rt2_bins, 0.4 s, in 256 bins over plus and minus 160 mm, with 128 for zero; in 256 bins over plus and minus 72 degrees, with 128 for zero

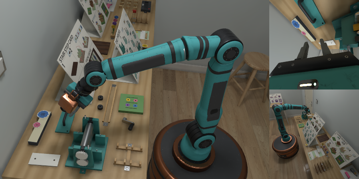R 775 -61 943, 55 -2 -84, -62 66 -42, 40. Camera 801 752 1783, -28 -69 -66, -95 30 9

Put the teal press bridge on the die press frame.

0 118 89 119 116 125 154 163
